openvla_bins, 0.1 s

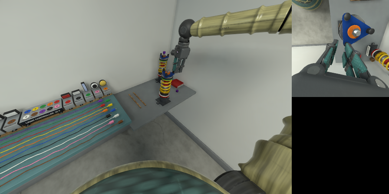R 219 -195 678, 0 72 69, -28 -66 69, 24. Base. Camera 1344, 0 -74 -67

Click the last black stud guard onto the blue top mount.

128 128 128 128 128 128 55 128 128 128
